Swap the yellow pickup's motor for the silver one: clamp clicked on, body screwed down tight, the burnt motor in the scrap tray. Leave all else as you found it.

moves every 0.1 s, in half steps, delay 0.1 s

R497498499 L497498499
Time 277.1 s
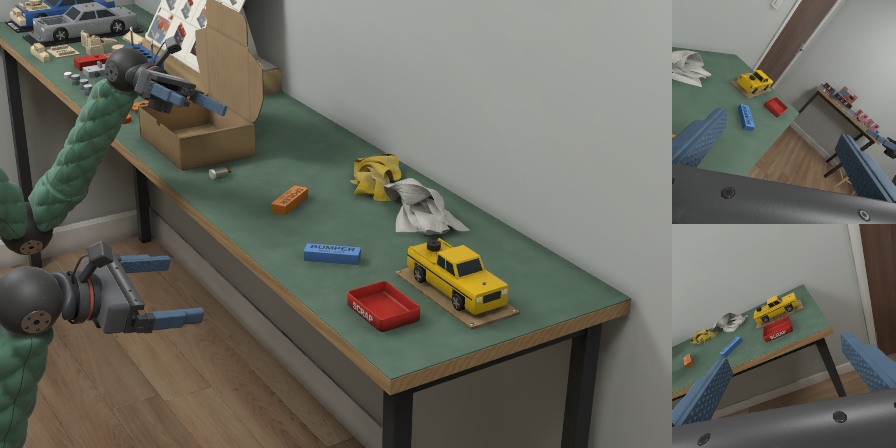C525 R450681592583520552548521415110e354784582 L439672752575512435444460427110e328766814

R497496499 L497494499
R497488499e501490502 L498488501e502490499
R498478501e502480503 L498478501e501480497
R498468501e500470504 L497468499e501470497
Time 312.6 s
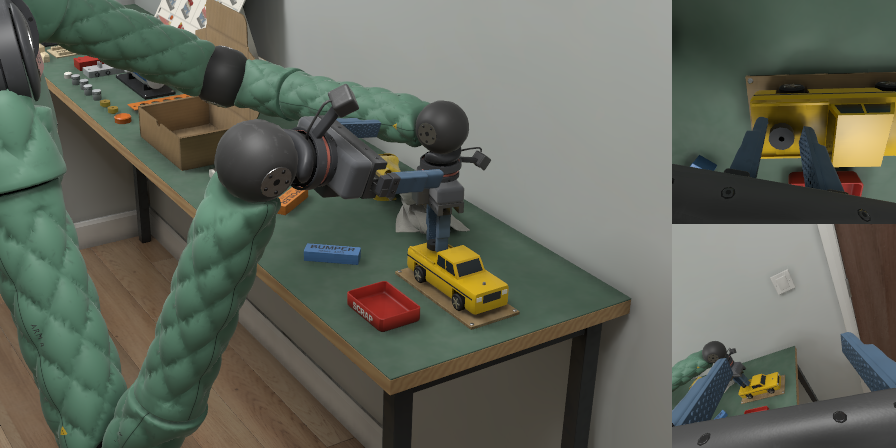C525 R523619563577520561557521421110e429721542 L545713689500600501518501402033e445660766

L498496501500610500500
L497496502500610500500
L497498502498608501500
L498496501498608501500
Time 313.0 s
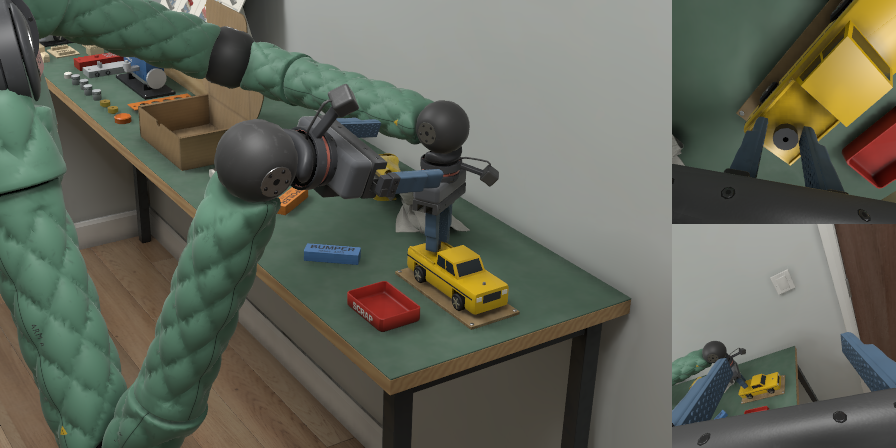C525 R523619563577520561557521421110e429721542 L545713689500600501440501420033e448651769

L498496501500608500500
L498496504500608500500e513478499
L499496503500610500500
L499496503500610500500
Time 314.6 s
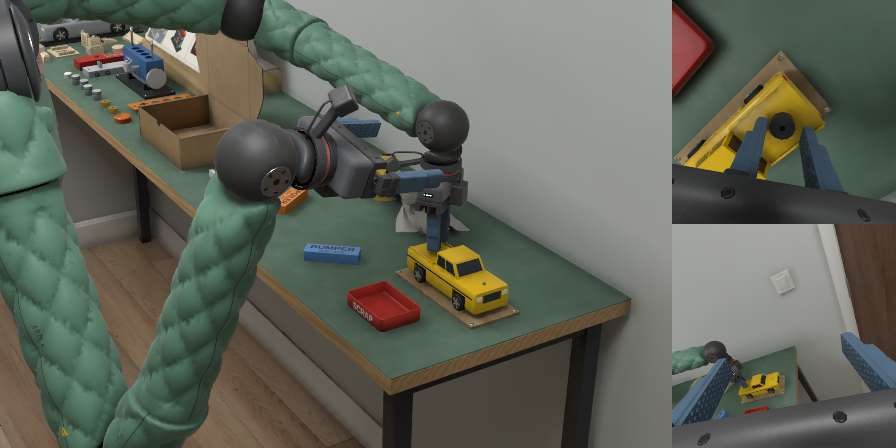C525 R523619563577520561557521421110e429722542 L545713689500600500543500590033e455630773

L498496501
hold
hold
hold
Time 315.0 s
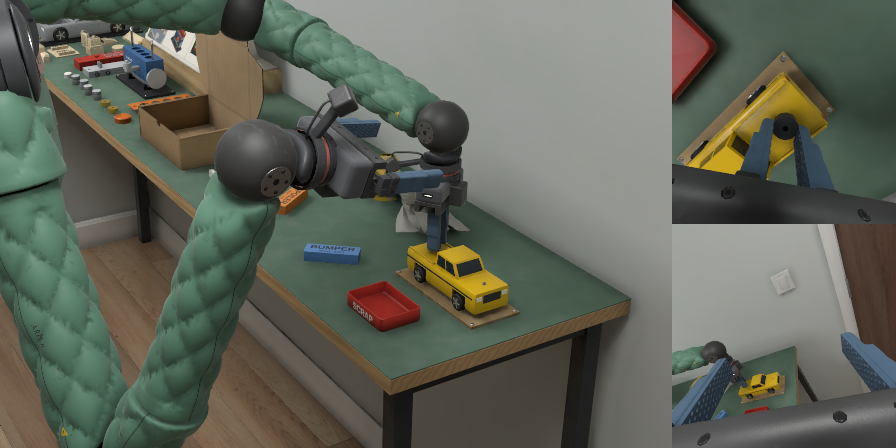C525 R523619563577520561557521421110e429722542 L545713688500600500543500590022e455630773

hold
L499498505500492500500
L499498505500454500500
L499496505500412500500
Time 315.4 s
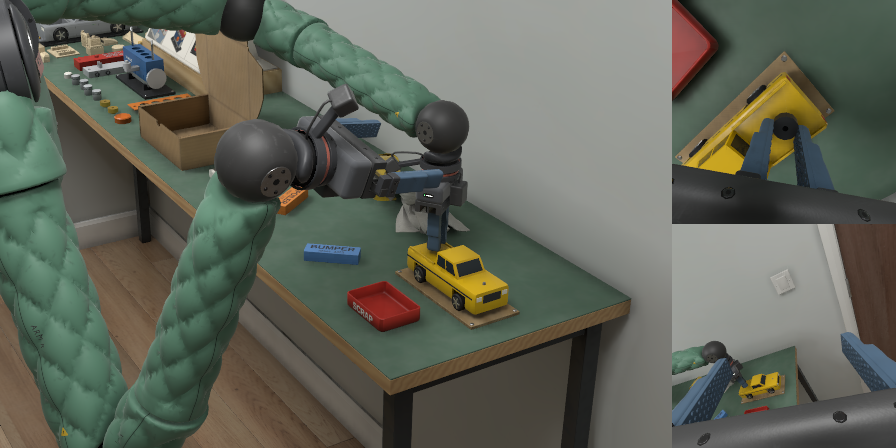C525 R523619563577520561557521421110e429722542 L545713689500600500538500593022e455630773

L499496505500392500500
L499496503500388500500e496534489
L498496501500390500500
L499496498500392500500
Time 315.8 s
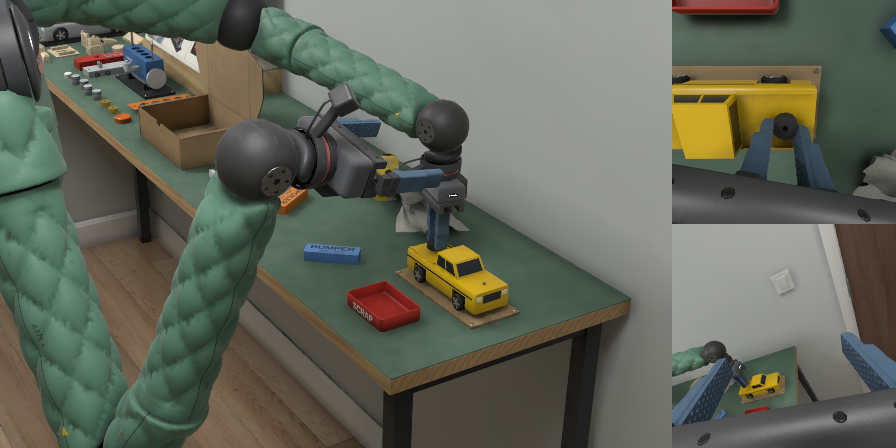C525 R523619563577520561557521421110e429722542 L545713690500600500460500592022e453635773

L498496497499390498500
L500496496499388498500
L501496495499388498500
L503496494499392498500
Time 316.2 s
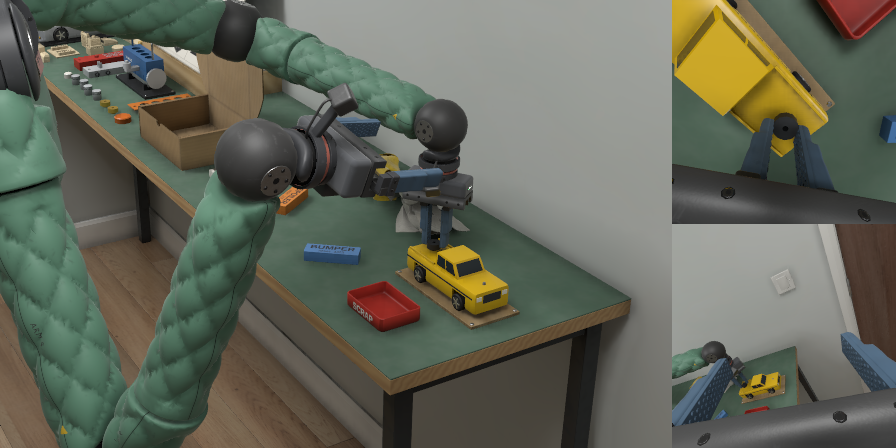C525 R523619563577520561557521421110e429722542 L544713690499600500406499534022e451640773

L507496492499388498500
L508496490498390497500
L511496491500390496500e495540480
L512496493500390496500
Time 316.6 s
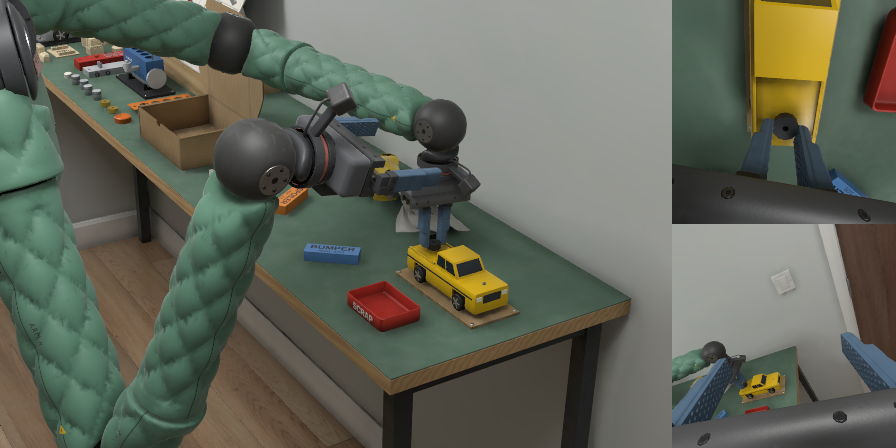C525 R522619563577520561558521421110e429722542 L543713690498600501411499454022e449646771

L514496492499388494500
L517498493499388491500
L519498496499388491500
L520498498499386491500
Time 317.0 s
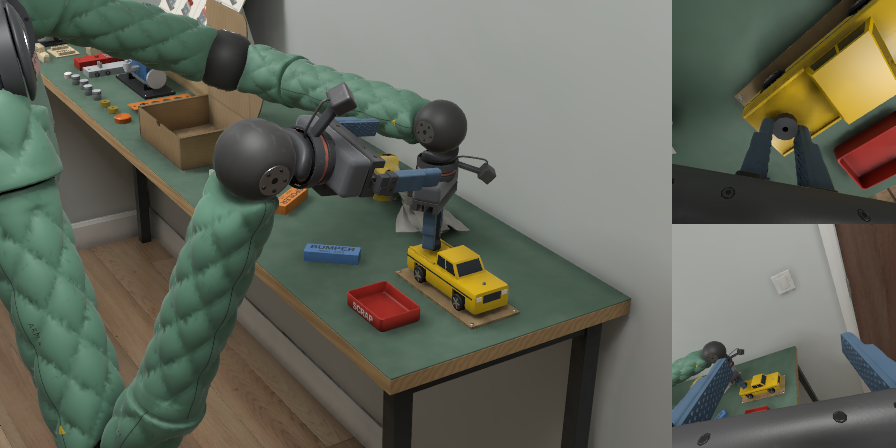C525 R522619563577520561557521421110e429722542 L543713689497600501472500404022e447654768

L519498501501386490500
L519498501502390492500
L520496502502388492500e490544471
L519496505502388492500
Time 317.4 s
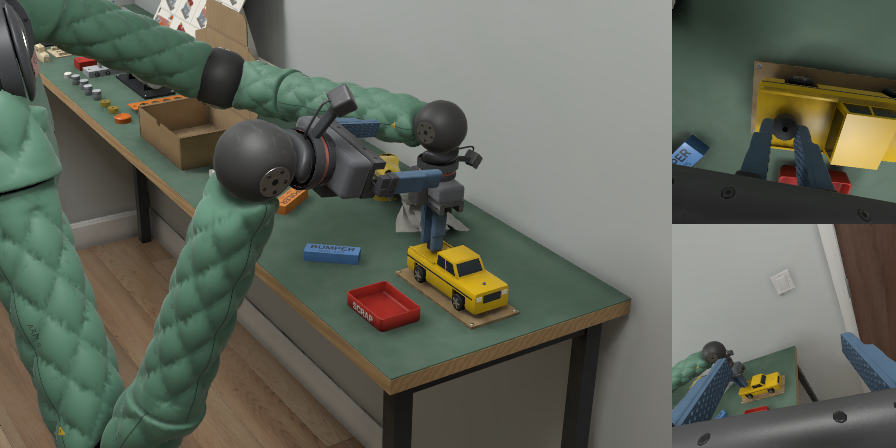C525 R523619563577520561557521421110e429722542 L543713688497600500551502414023e445662765

L515496505502388492500
L515498505502388492500
L513498506502390492500
L511496507501390495500
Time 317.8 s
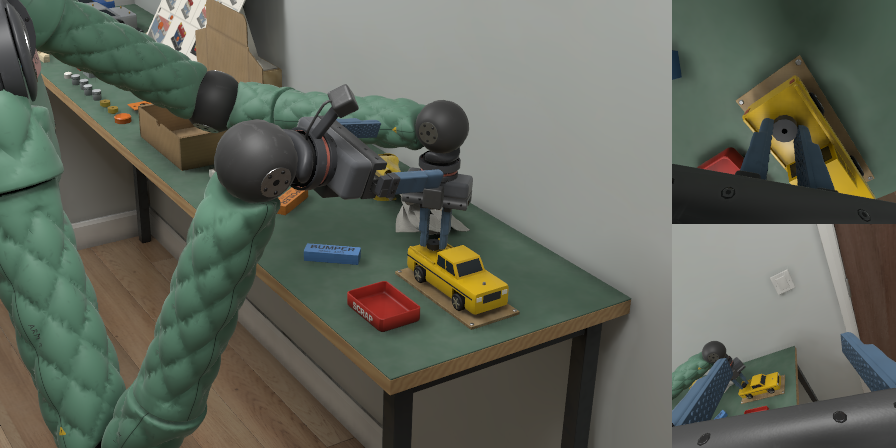C525 R523619563577520561557521421110e429721542 L544713688497600500598502481022e442672759

L511498507501390495500
L508498507503398494500
L508498507501436495500
L507498508501476495500
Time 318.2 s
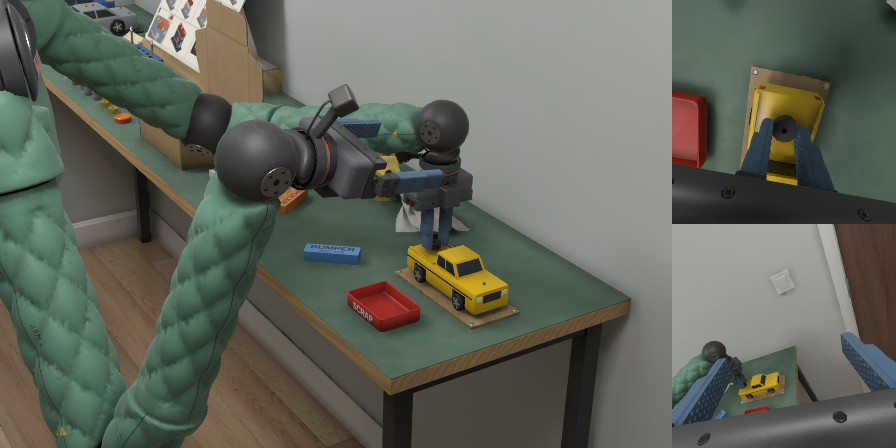C525 R523619563577520561557521421110e429721542 L544713688498600500585502553022e439680752

hold
hold
L498498501500500500500
hold
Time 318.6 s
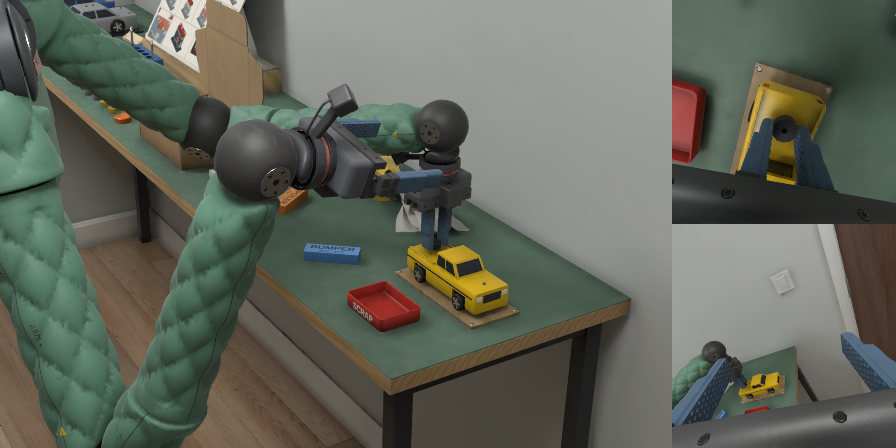C525 R523619563577520561557521421110e429721542 L544713688499600499582502557022e438682751

hold
hold
L496496500500500500500
hold
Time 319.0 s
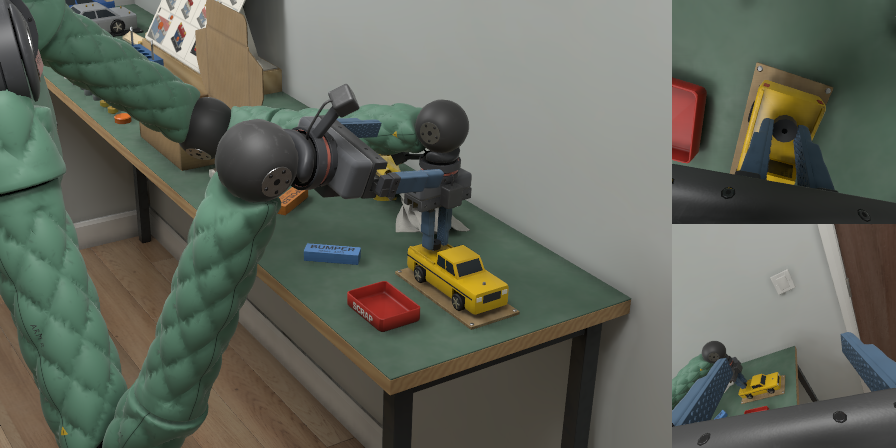C525 R523619563577520561557521421110e429721542 L544713688498600499582502558022e438682751

hold
hold
L497496502500500500500
hold
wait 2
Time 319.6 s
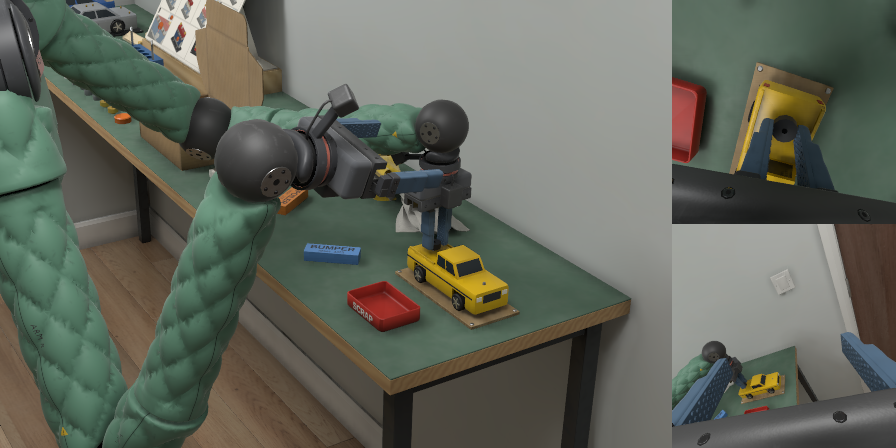C525 R523619563577520561557521421110e429721542 L544713688498600499581502558022e438682751

hold
L502496503501506497511
L506498506501518497500
L506498506501552497500
L502498503501588497500
L499496503501606497500
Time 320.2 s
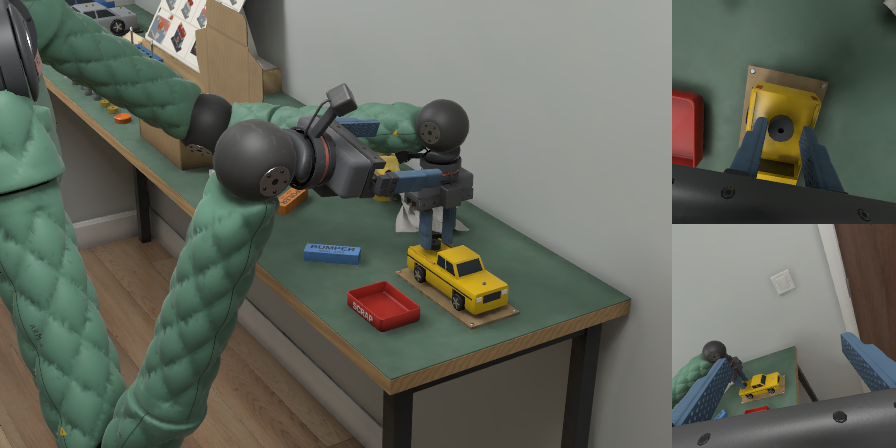C525 R523619563577520561557521421110e429721542 L545713689499600500590501543033e439680753

L499496505500608500500
L499496503500608500500
L498494501500610500500
L498494501500608500500
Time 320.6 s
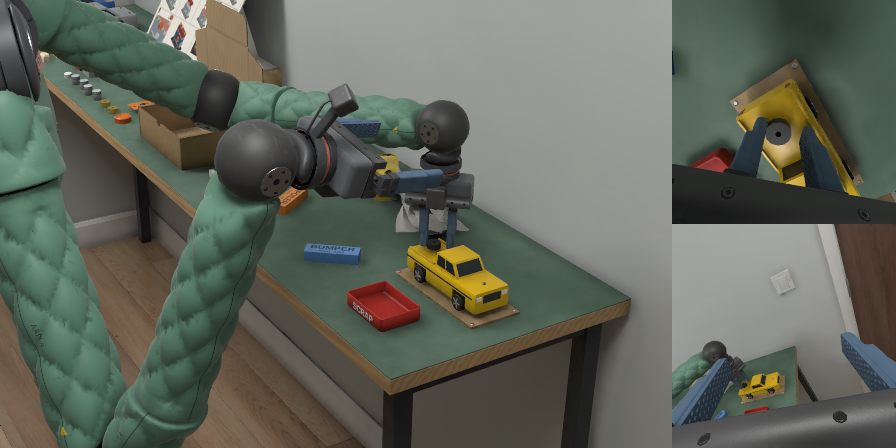C525 R523619563577520561557521421110e429721542 L545713689500600500594500466034e442670761

L498496501500608500500
L498496501499610498500
L497496502500606500500e514470508
L497496502500606500500
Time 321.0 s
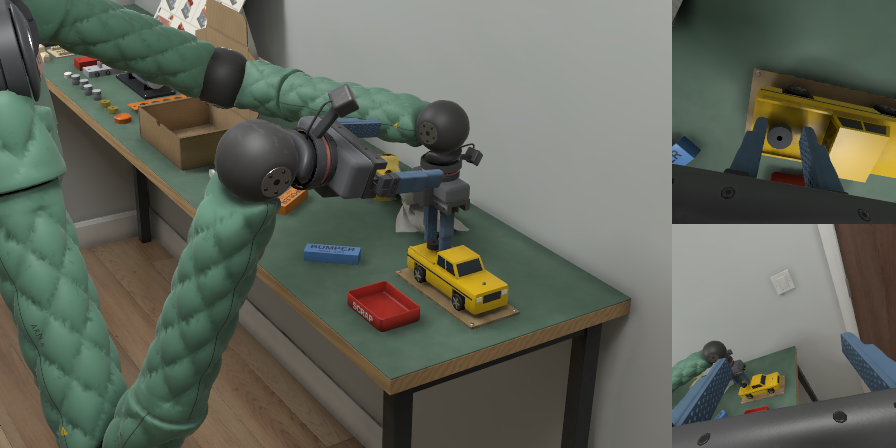C525 R523619563577520561557521421110e429721542 L546713689500600501541500409033e445660766

L497496499498606501500
L497496499498608501500
L498496501500610500500
L497498502500608500500
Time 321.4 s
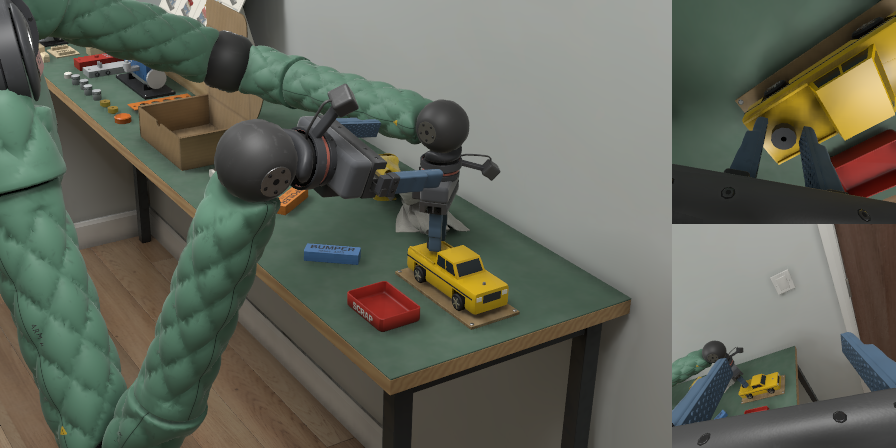C525 R523619563577520561557521421110e429721542 L545713689500600500463500407033e447653769

L498496501500606500500
L498496501500608500500
L498496501500608500500
L499496505500606500500
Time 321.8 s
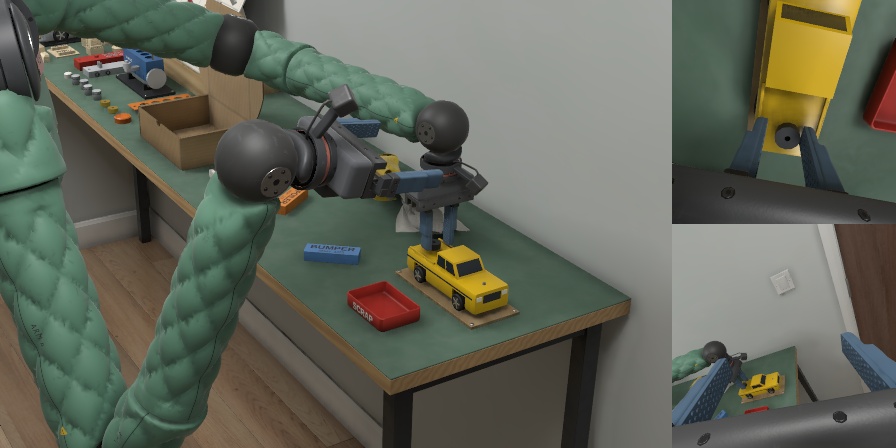C525 R523619563577520561557521421110e429721542 L545713689500600500408500462034e450646771

L500496504500608500500
L499496503500608500500
L500496500500606500500
L500494500500608500500
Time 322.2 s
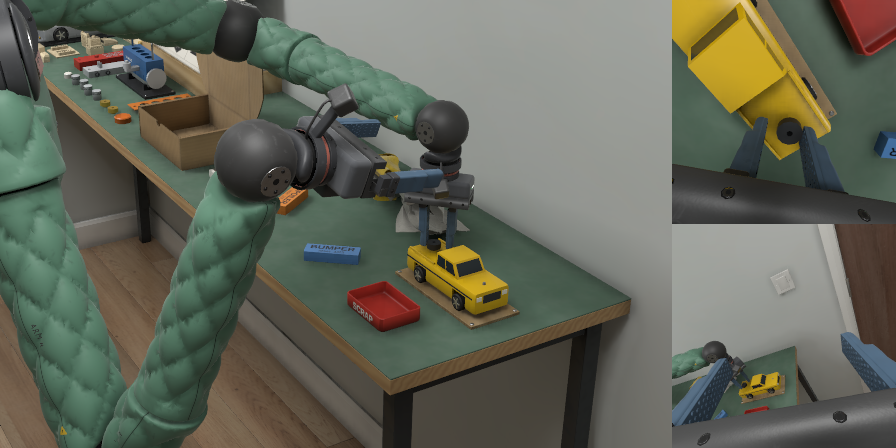C525 R523619563577520561557521421110e429721542 L545713689500600500408500539033e452640772

L498494501500608500500e510486494
L496496500500606500500
L496498500500600500500
L498496501500562500500
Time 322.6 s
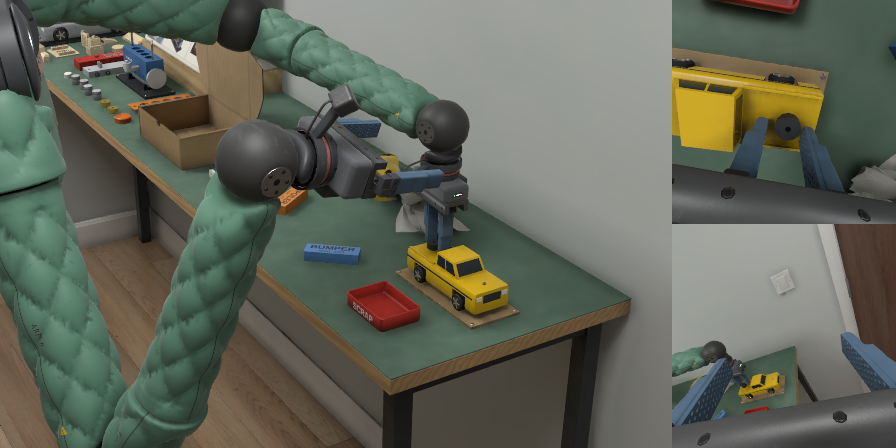C525 R523619563577520561557521421110e429721542 L545713689500600500465500594033e453635773

hold
hold
L497496499500500500479
hold
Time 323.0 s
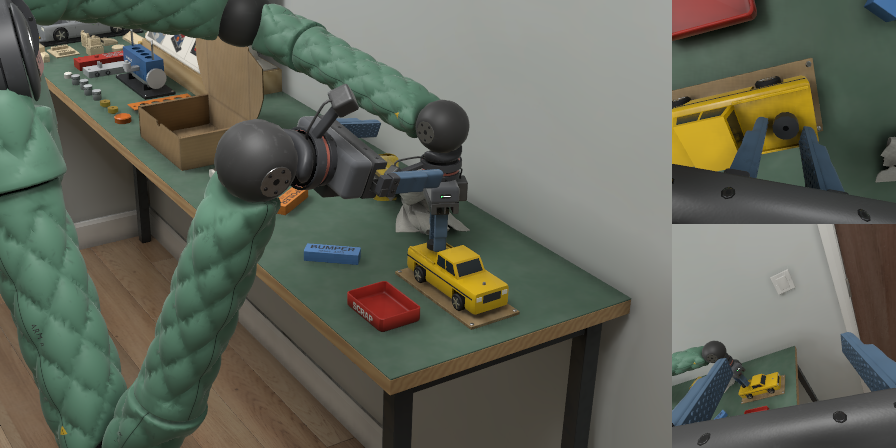C525 R523619563577520561557521421110e429721542 L546713689500600500491500600033e454633773

hold
hold
hold
hold
L497496499500492500500
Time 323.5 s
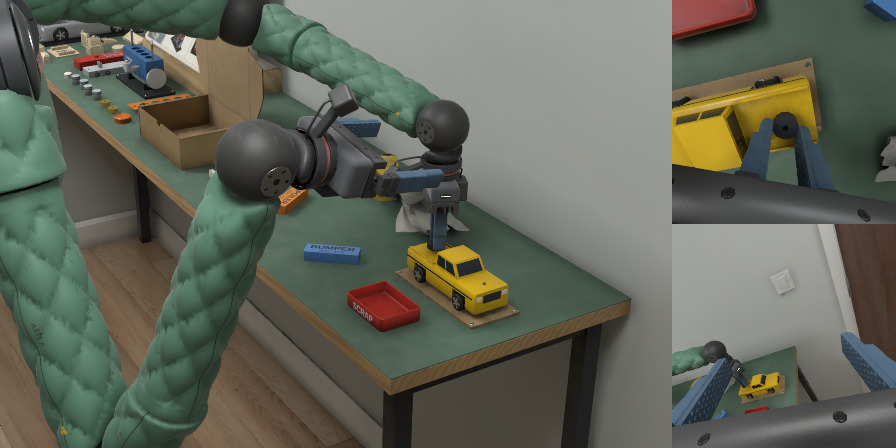C525 R523619563577520561557521421110e429721542 L546713689500600501492499600023e454633773

L497496499499458498500
L497496499499420498500
L497496499499398498500
L498496497497396499500
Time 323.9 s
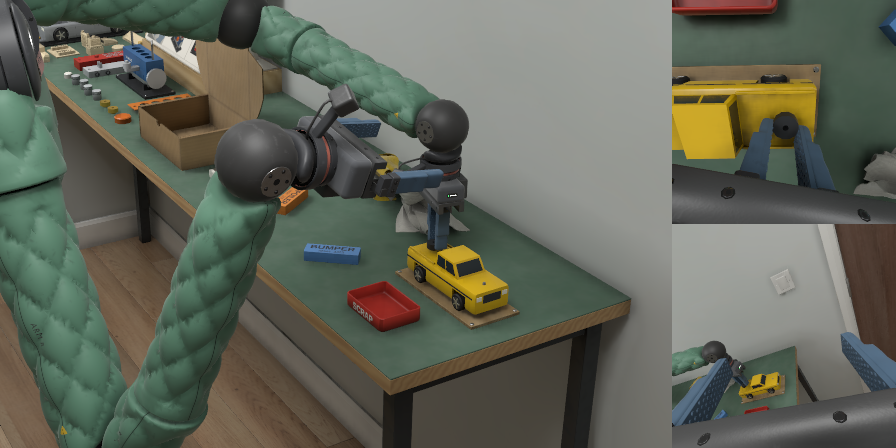C525 R523619563577520561557521421110e429721542 L545713690500600501463499593023e453635773

L499496494497396499500
L500496493499394498500
L502496492499394498500
L504496491498394497500
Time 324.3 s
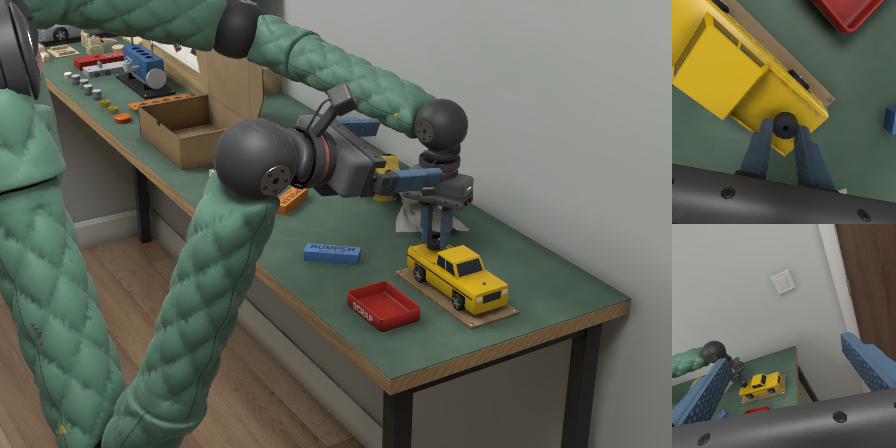C525 R523619563577520561557521421110e429721542 L545713690499600501409499541023e451639773

L506494490498394497500
L508494490498396497500
L510494489497396495500
L514494492499396494500
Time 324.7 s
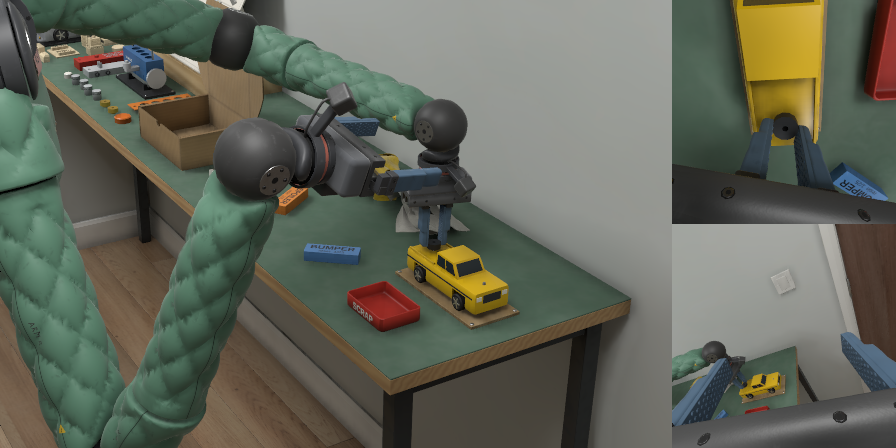C525 R522619563577520561557521421110e429721542 L544713690498600502406498466022e450645771

L514494492499394494500
L515494494499394491500e492540482
L518494494499394491500
L517494497499394491500
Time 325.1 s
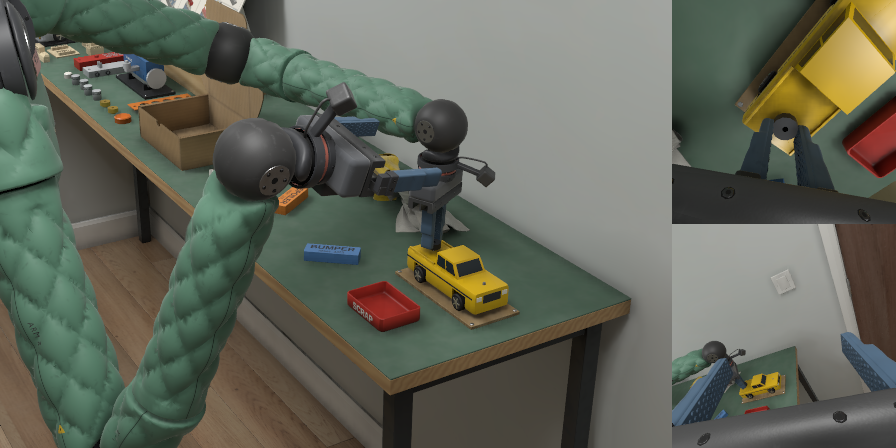C525 R522619563577520561557521421110e429721542 L543713690496600501456499410022e448652769

L515494498500396493500
L513494499500394493500
L512494500500396493500
L513492502500404493500
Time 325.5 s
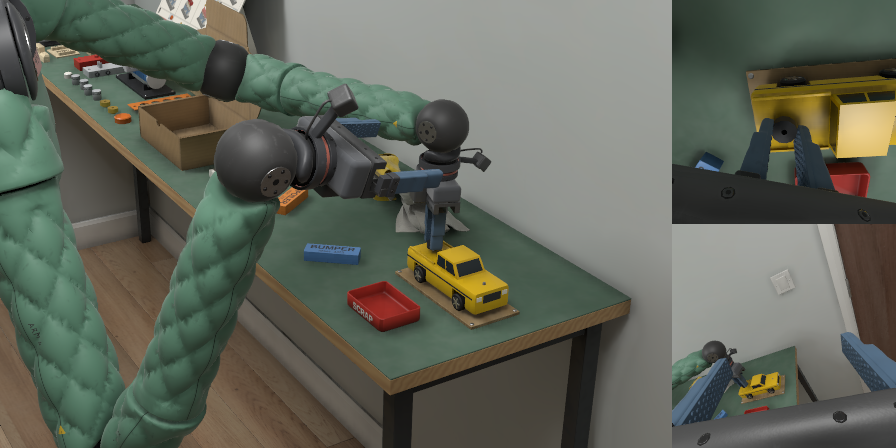C525 R523619563577520561557521421110e429721542 L544713689497600500532501405022e446659766

L513490502500436493500
L511488503
hold
L511486503
